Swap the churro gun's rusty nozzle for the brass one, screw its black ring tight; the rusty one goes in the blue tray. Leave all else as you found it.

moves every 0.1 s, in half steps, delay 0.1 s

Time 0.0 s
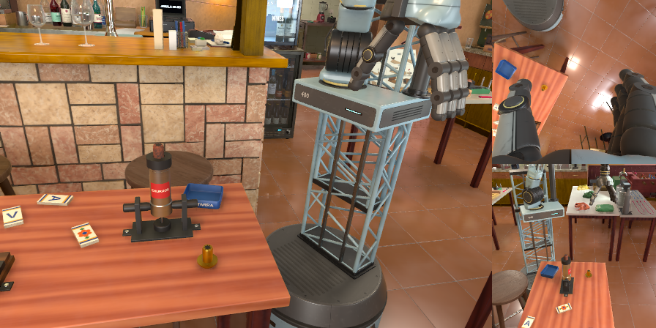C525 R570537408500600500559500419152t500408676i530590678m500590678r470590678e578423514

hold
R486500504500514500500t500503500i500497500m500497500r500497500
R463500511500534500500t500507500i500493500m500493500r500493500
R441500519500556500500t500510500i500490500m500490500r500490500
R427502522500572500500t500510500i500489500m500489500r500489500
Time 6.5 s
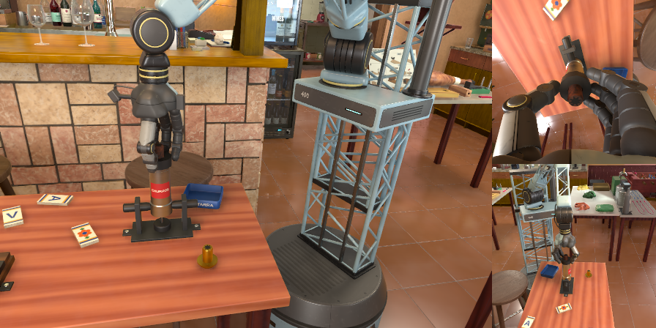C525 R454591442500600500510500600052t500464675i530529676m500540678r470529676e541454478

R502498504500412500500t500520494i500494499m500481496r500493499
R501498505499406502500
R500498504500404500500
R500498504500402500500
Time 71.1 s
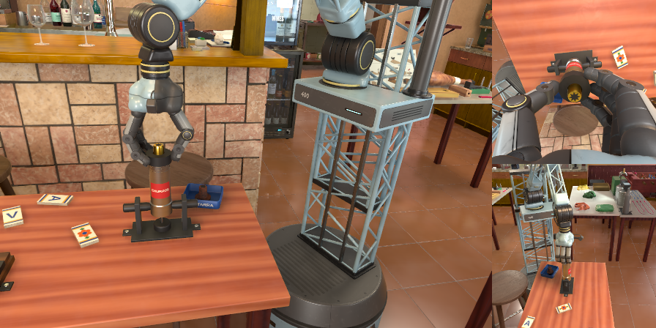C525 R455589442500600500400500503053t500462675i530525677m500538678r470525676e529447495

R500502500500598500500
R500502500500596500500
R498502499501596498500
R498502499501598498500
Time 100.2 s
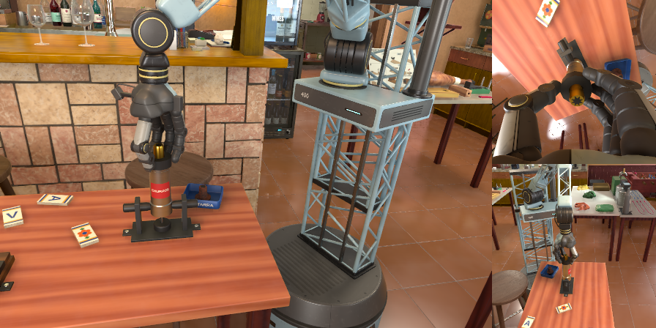C525 R454591441500600501528500596052t500466675i530524677m500541678r470527677e543455475

hold
hold
Rt500519494m500484497r500494498
R501498503500498500500t500506499i500498500m500495500r500498500
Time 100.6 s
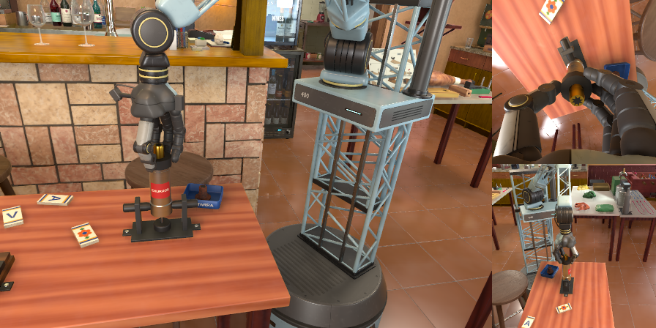C525 R454591441500600500525500597052t500466675i530525677m500541678r470526677e542455475

Rt500499500i500501500m500501500r500501500
hold
Ri500501500m500501500r500501500
Rt500500499i500502500m500501500r500502500
Rt500498500i500504500m500503500r500504500
Rt500494500i500512500m500506500r500511500
Rt500489500i500521500m500509500r500519500
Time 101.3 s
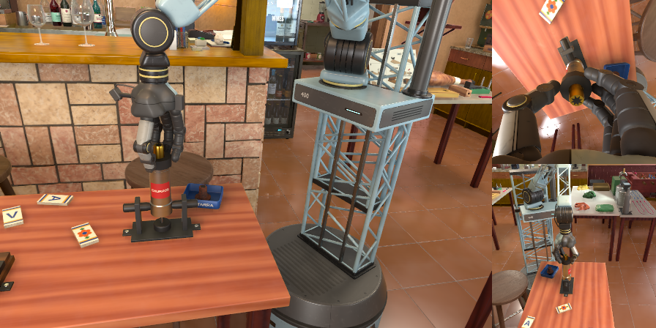C525 R454591442500600500524500597057t500463675i530527677m500543678r470528677e542455475

R500498500t500486500i500521501m500511500r500519501
R500484500t500487501i500516501m500511500r500515501
R500466500t500488500i500511500m500512499r500511500
R500444500i500507500r500507500
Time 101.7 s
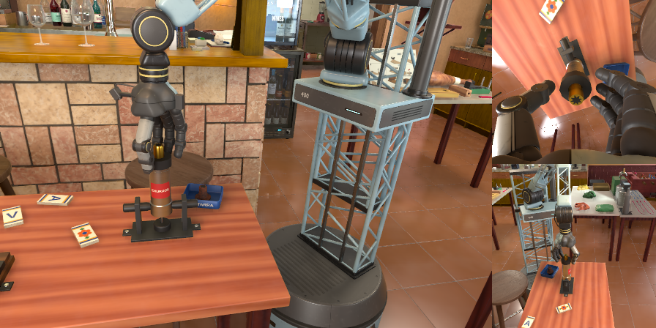C525 R454590442500600500524500597081t500451676i530548678m500554679r470548678e543454476

R500428500m500504500r500505500
R500418500
R501420503m500498500
R500436500m500497500
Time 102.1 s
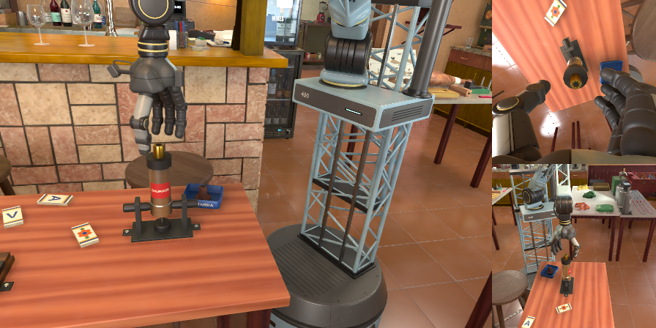C525 R454576442500600500524500597095t500443676i530555678m500562678r470555678e547449480

R500456500498500499500m500497500
R500480500m500497500
Rm500497500
Rm500497500
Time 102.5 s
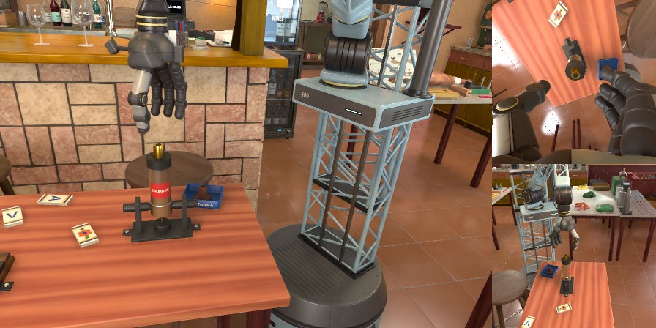C525 R454566442500600499524501597093t500443676i530555678m500559678r470555678e549445484

R501500498m500497500
hold
hold
hold
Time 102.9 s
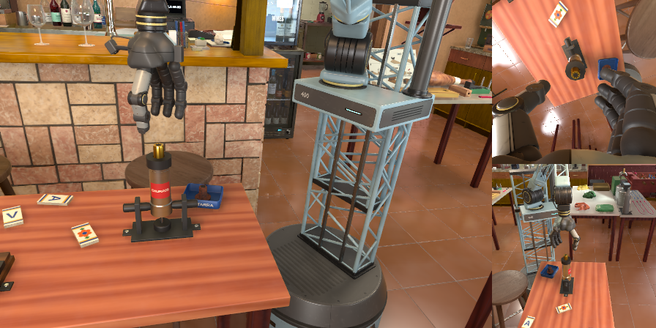C525 R454566442500600499524501597090t500443676i530555678m500556678r470555678e549445484

hold
hold
hold
hold
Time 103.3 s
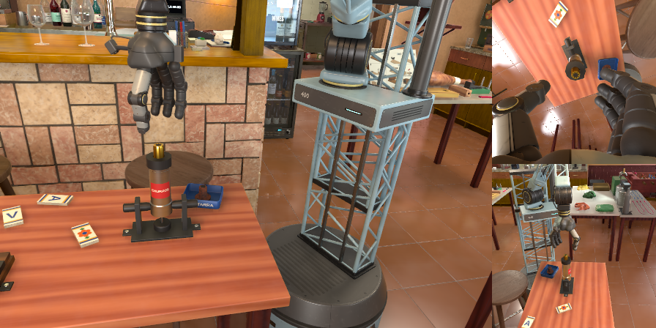C525 R454566442500600499524501597089t500443676i530555678m500556678r470555678e549445484

hold
hold
hold
hold
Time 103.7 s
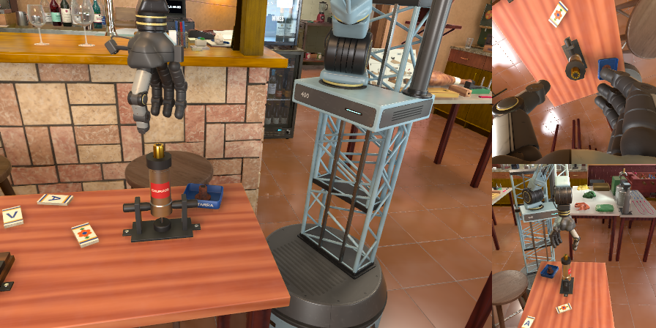C525 R454566442500600499524501597089t500443676i530555678m500556678r470555678e549445484

done
